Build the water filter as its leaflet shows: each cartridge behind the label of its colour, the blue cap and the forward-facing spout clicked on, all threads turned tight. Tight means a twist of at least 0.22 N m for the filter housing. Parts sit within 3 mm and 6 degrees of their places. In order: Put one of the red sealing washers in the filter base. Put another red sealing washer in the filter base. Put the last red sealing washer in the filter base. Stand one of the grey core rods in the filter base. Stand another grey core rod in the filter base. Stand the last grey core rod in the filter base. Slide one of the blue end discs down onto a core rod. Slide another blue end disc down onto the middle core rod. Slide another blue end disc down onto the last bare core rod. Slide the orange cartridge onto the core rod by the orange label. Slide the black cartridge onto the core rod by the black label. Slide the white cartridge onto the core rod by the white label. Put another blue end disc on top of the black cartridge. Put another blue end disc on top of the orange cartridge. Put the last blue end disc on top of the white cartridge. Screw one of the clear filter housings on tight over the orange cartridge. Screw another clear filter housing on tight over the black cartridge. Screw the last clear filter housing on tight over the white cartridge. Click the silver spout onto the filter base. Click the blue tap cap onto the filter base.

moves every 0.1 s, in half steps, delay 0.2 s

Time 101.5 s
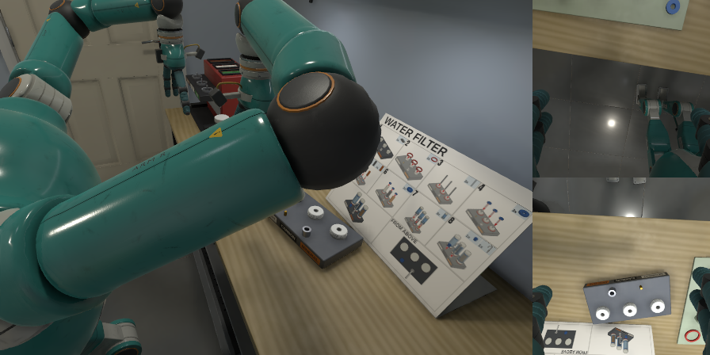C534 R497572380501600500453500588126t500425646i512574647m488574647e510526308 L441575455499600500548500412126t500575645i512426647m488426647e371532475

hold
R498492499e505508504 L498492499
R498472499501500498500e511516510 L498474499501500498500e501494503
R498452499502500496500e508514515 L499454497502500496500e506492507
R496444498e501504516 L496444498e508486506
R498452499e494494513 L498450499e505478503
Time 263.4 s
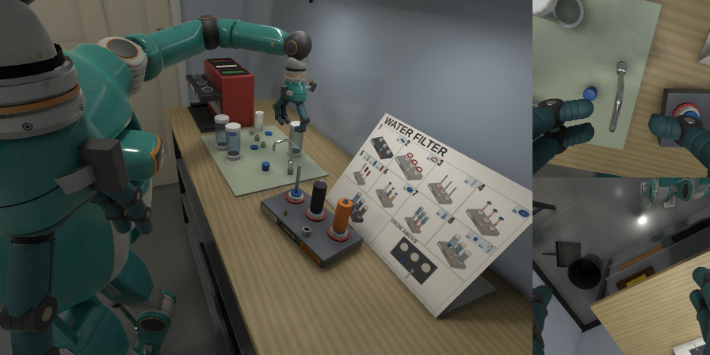C534 R465555292500600500505500600126t500425646i512574647m488574647e417519239 L520597468500600500551500414044t500531630i512470631m488470631e455539504

L465504625500540500500
L466504623500542500500
L466504623502542501500
L466506623502542501500
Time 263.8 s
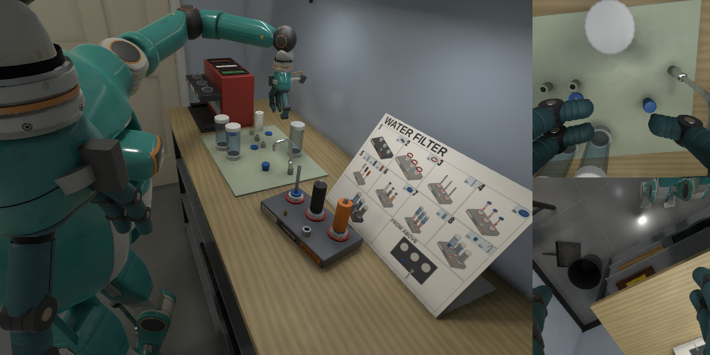C534 R465556292500600499505500600126t500425646i512574647m488574647e417519239 L513598495500600500524500403044t500531630i512470631m488470631e440533509

L467510622500540500500
L467514622501540498500
L468526620503540499500
L469538613502538501500
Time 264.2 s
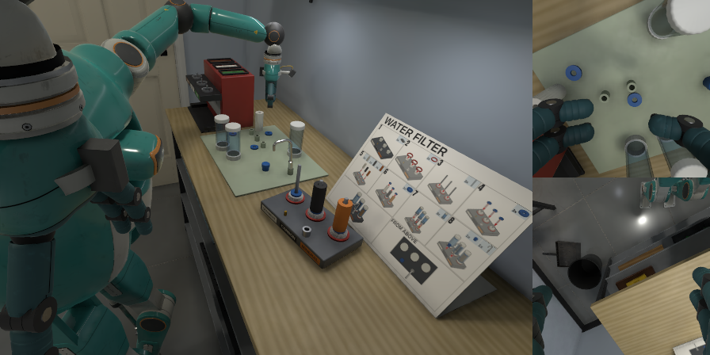C534 R465556292500600499505501600126t500425646i512574647m488574647e417519239 L506599521500600500494500400044t500531630i512470631m488470631e433530511

L473554595502532501500e520524500
L479566577502526501500
L489564548503518499500
L493556523
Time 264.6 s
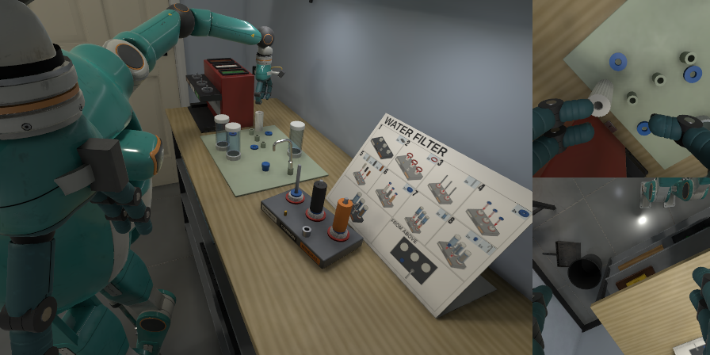C534 R465556292500600499505501600126t500425646i512574647m488574647e417519239 L499607545500600500468499405044t500531630i512470631m488470631e434534511

L497532507500504500500
L499512502500502500500
hold
hold
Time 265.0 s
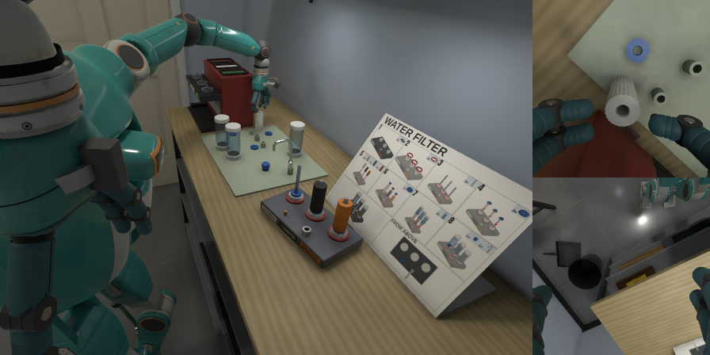C534 R465555292500600499505501600126t500425646i512574647m488574647e417520239 L497619552500600500460500409044t500531630i512470631m488470631e438540511

L499514497
L500528496
L500534496
L500530500
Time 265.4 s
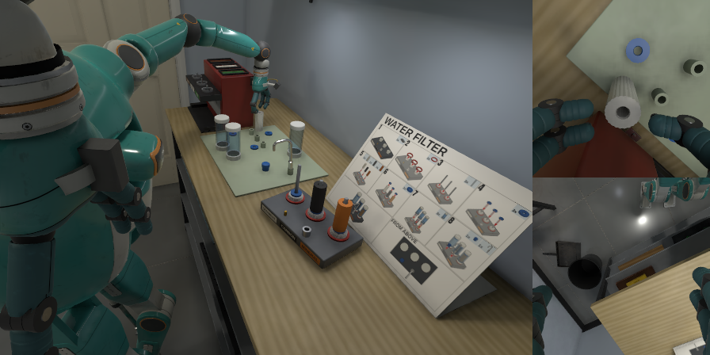C534 R465555292500600499505501600126t500425646i512574647m488574647e417520239 L497620552500600500459500409044t500531630i512470631m488470631e438540511

L500520500
hold
hold
Lt500494500i500504500m500504500
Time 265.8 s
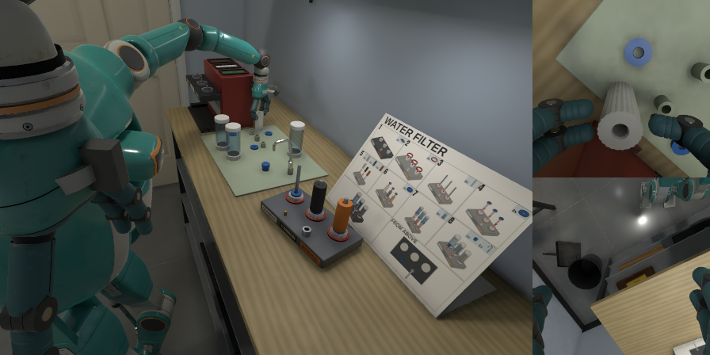C534 R465556292500600499505501600126t500425646i512574647m488574647e417520239 L497626551500600500459500409044t500531630i512470631m488470631e439543511

Li500505500m500505500
Li500505500m500505500
Lt500497500i500505500m500505500
Lt500498500i500505500m500505500
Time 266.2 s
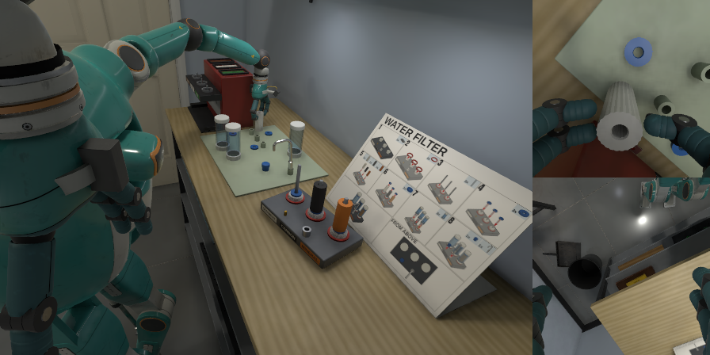C534 R465556292500600499505501600126t500425646i512574647m488574647e417520239 L497626551500600500459500409036t500527630i512473631m488473631e439543511

Lt500498500i500505500m500505500
Lt500498500i500505500m500505500
Lt500497500i500505500m500505500
Lt500501500i500500499m500502500
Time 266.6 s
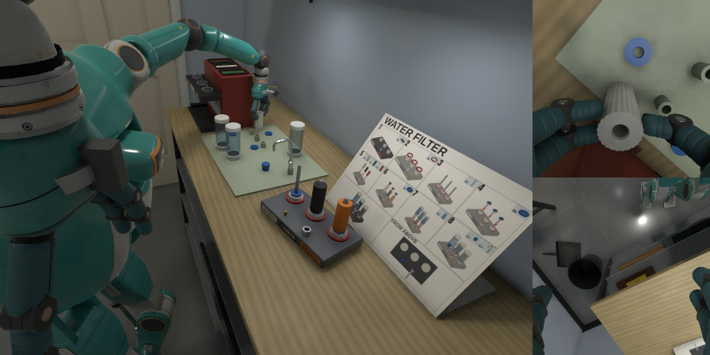C534 R465556292500600499505501600126t500425646i512574647m488574647e417520239 L497626551500600500459500409028t500524630i512478631m488479631e439543511

Lt500499498i500501499m500501499
Lt500496497i500503498m500503498
Lt500493496i500505498m500504497
Lt500494498m500504498
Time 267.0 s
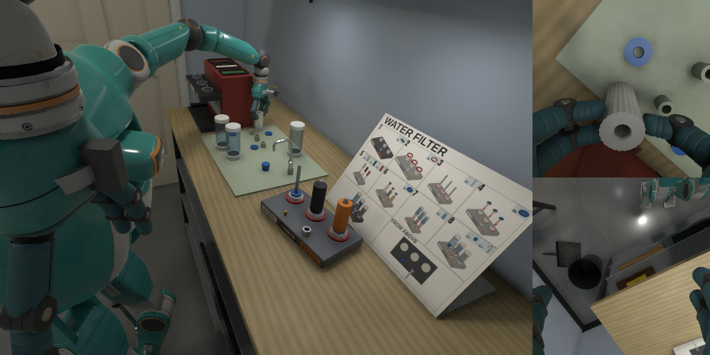C534 R465556292500600499505501600126t500425646i512574647m488574647e417520239 L497626552500600500459500409027t500525629i512480630m488480631e439543511

L500496500t500494498i500506498m500506498
L500492500
L500486500
L500484500
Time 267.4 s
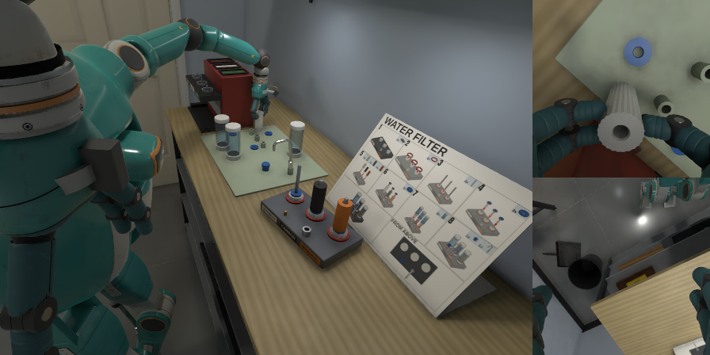C534 R465556292500600499505501600126t500425646i512574647m488574647e417520239 L497625552500600500459500409025t500523629i512480630m488481630e439543511

L500488500
hold
hold
hold
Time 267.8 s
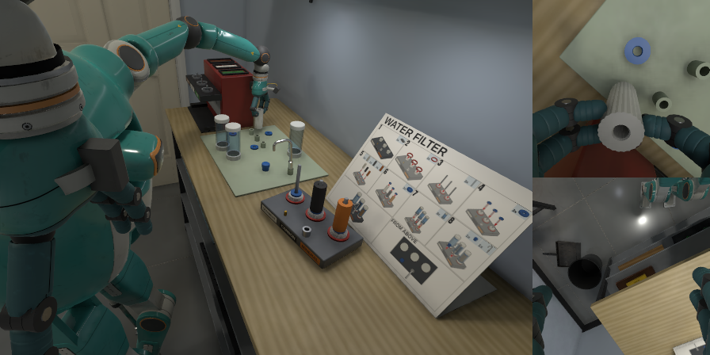C534 R465556292500600499505501600126t500425646i512574647m488574647e417520239 L497623552500600500459500409025t500523629i512480630m488481631e438541511

L503474495
L503446484
L508424460
L511422434
L517428413500498500500
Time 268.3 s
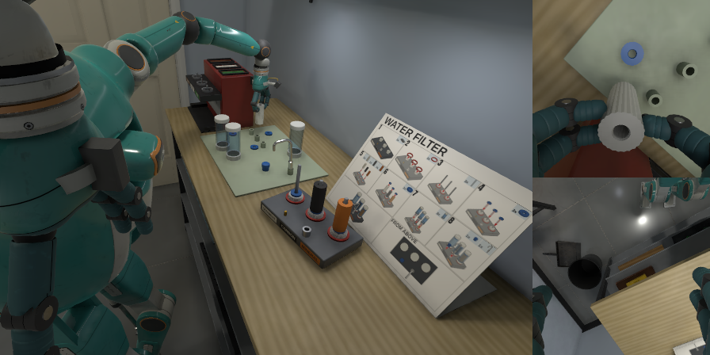C534 R465555292500600499505501600126t500425646i512574647m488574647e417520239 L497615549500600500459500409025t500523629i512480630m488481631e437538511

L519438398
L522450389
L522460384
L522468382497498501500
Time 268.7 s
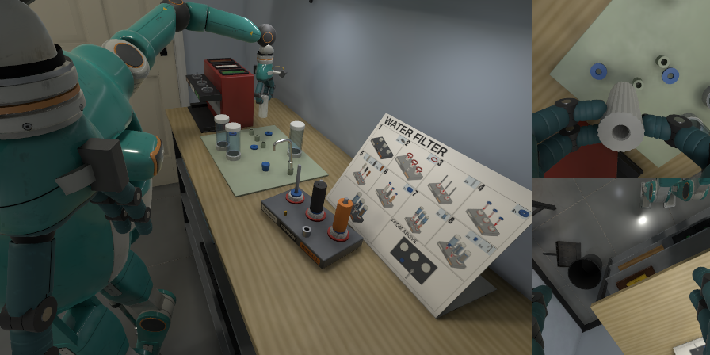C534 R465556292500600499505501600126t500425646i512574647m488574647e417520239 L501601530500600501460501408025t500523629i512480630m488481631e430529511

L522470378
L522474378
L524474379
L523474380
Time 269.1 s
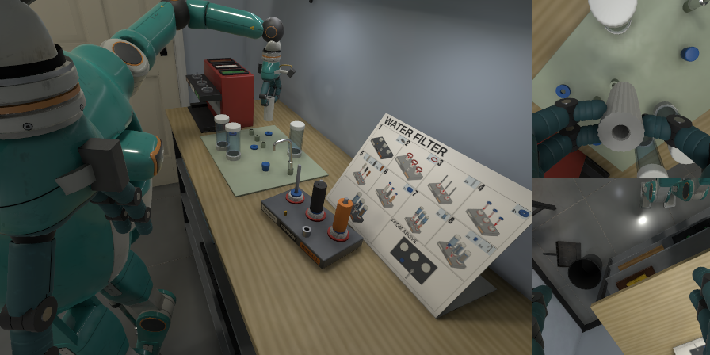C534 R465556292500600499505501600126t500425646i512574647m488574647e417520239 L506594504500600501461501408025t500523629i512480630m488481631e431528510

L521474380497498501500e559518488
L521474380e564514482
L522474378
L522478378
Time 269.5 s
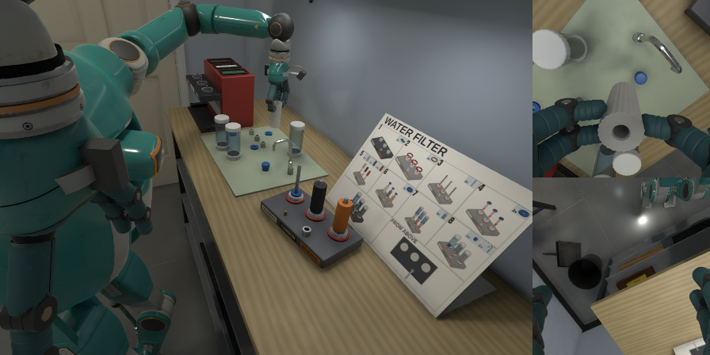C534 R465555292500600499505501600126t500425646i512574647m488574647e417519239 L511588478500600500462500408025t500523629i512480630m488481631e441531509

L523476380
L524476379
L523482380500498500500
L519500390
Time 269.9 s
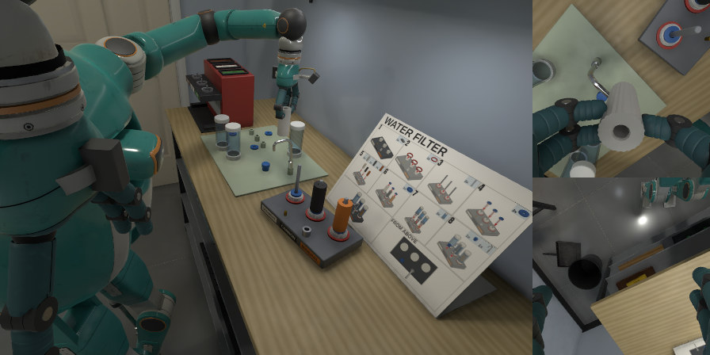C534 R465556292500600499505501600126t500425646i512574647m488574647e417519239 L516583452500600500462500408025t500523629i512480630m488481631e458535502

L517518404t500495499m500506497
L513534435e539514463
L507538466
L502526487
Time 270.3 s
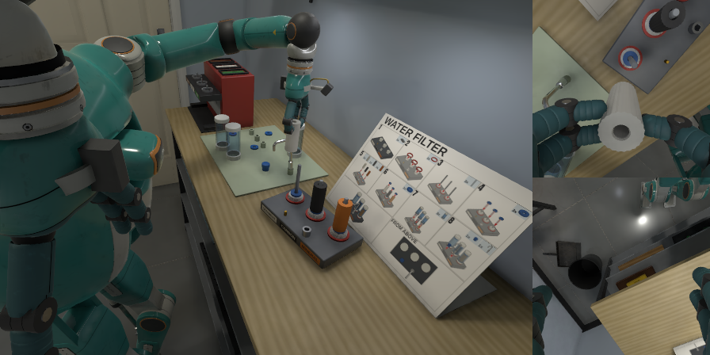C534 R465556292500600499505501600126t500425646i512574647m488574647e417519239 L520584430500600501462501407025t500523629i512481630m488481631e474539489

L499510497
hold
hold
hold
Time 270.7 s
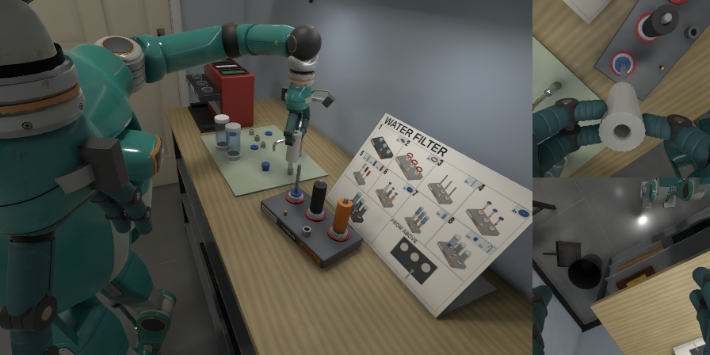C534 R465555292500600499505501600126t500425646i512574647m488574647e417519239 L520589428500600500463500407025t500524629i512481630m488481630e477541487

L504500500
L508500497
L511500496
L512500494
L511502496
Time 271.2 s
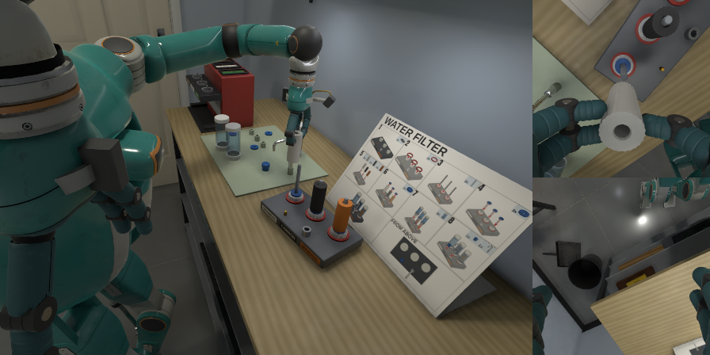C534 R465555292500600499505501600126t500425646i512574647m488574647e417519239 L521589427500600500463500407025t500524629i512481630m488481630e477541486

L511502496
L509502495
L509502495
L509506495
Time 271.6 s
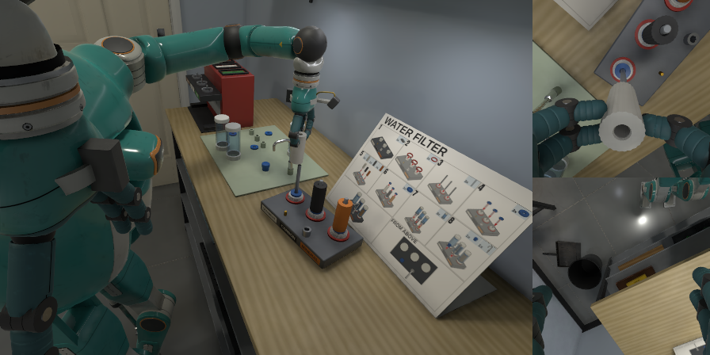C534 R465556292500600499505501600126t500425646i512574647m488574647e417519239 L524589427500600500462500407025t500524629i512481630m488481630e479541485

L508506497
L505508498
L503510499
L500512500
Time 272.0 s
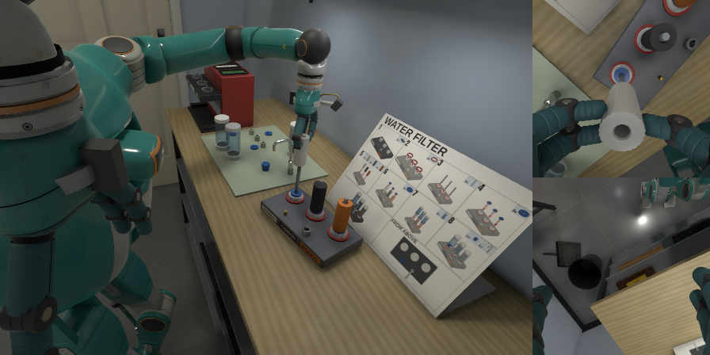C534 R465556292500600499505501600126t500425646i512574647m488574647e417519239 L525590426500600500462500407025t500524629i512481630m488481630e480542483

L500512500
L500512500
L500510500
hold
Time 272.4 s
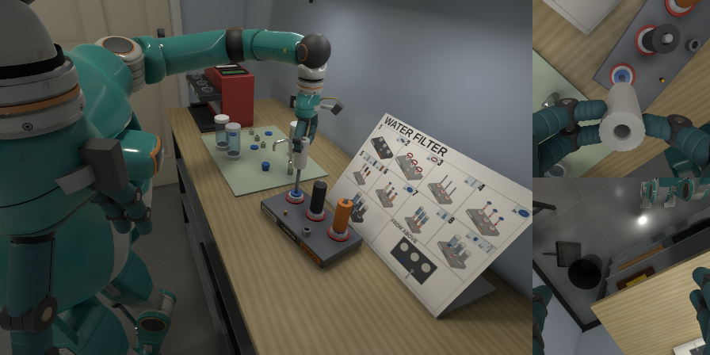C534 R465556292500600499505501600126t500425646i512574647m488574647e417519239 L526593426500600500463500407025t500524629i512481630m488481630e480543483

hold
hold
L496522500
L494548499
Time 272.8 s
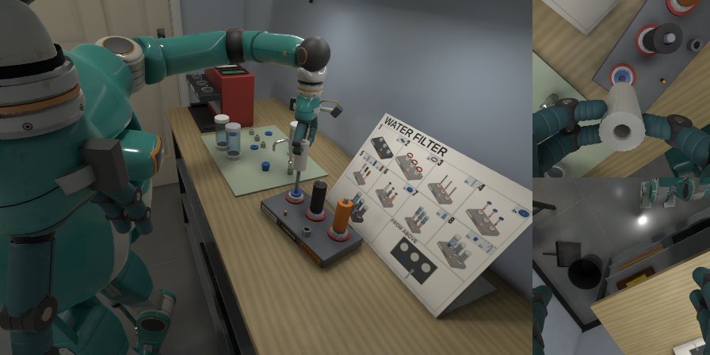C534 R465556292500600499505501600126t500425646i512574647m488574647e417519239 L526594426500600500462500407025t500524629i512481630m488481630e480544483

L496570500503500499500
L498576499
L500570500
L499552502t500496499i500505498m500504498
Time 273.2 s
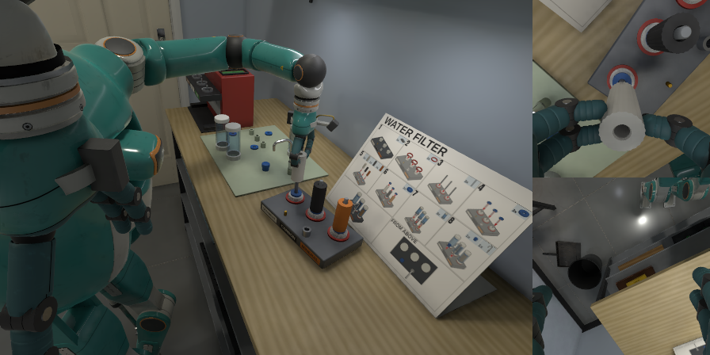C534 R465556292500600499505501600126t500425646i512574647m488574647e417519239 L525605425501600501462502407025t500524629i512481630m488481630e480548484

L499528502t500499499i500502499m500502499
Lt500501500i500499500m500499500
Lt500502500i500498500m500498500
Lt500503500i500496500m500496500
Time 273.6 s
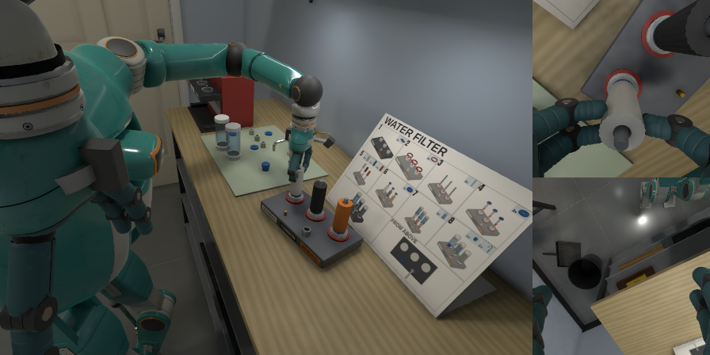C534 R465555292500600499505501600126t500425646i512574647m488574647e417519239 L525614426501600501462502407026t500524629i512481630m488481630e479553484

L500500500t500505501i500495500m500495500
Lt500505500i500494500m500493500
Lt500502500i500495500
hold
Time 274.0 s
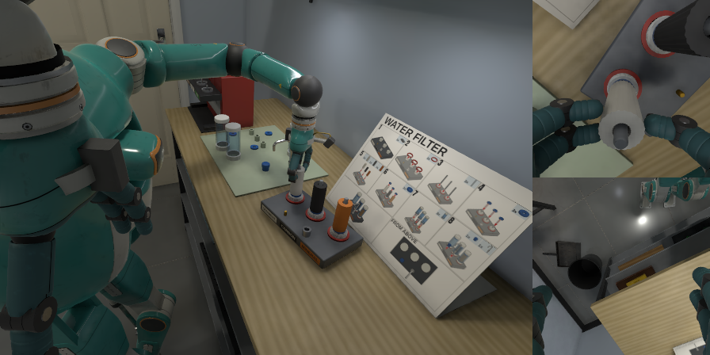C534 R465556292500600499505501600126t500425646i512574647m488574647e417519239 L525614426501600501462502407034t500528630i512476631m488477631e479553484

hold
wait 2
L500496500
L500474500
L499450502500498500500
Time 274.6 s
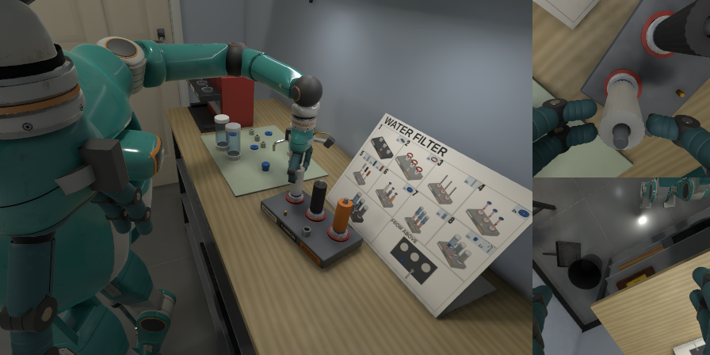C534 R465556292500600499505501600126t500425646i512574647m488574647e417519239 L525614426501600501462502407040t500529630i512472631m488472631e479553484

L495436515500494500500
L487438536500488500500t500499500i500501500
L476450566500478500500
L465468592499468502500
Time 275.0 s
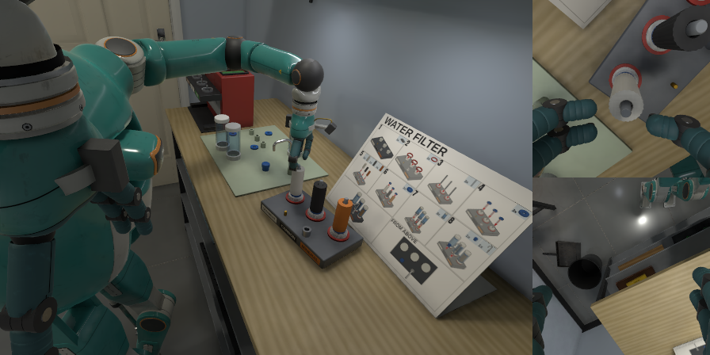C534 R465556292500600499505501600126t500425646i512574647m488574647e417519239 L524604428501600501465502406040t500529630i512472631m488472631e479549485

L459486609499464502500
L458498613499462502500
L457506615499462502500e404464559
L457510615500462500500e405458546
